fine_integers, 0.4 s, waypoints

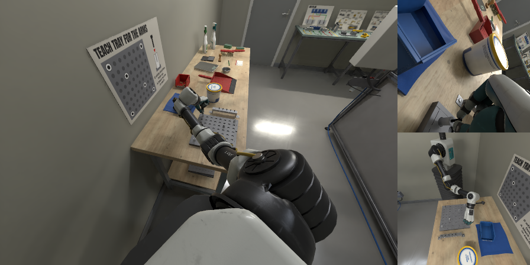R 517 -524 964, -27 -22 -94, 54 -84 4, 0, tips 15 37 124, 16 55 126, 7 44 69, -10 41 61, -21 40 56. Base. Head -43 50. Camera 49 -57 1542, 47 -43 -77, -68 -74 0
51741,-52366,96416,28454,8298,-4851,0,1522,3689,12390,1641,5512,12562,653,4362,6905,-973,4086,6149,-2131,4000,5604,0,0,0,-7440,8747

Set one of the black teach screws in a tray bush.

51744,-52345,95843,28457,8298,-4861,0,1582,3981,12304,1684,5140,12442,650,4359,6890,-979,4098,6119,-2101,4005,5614,-1,4,1,-7431,8742
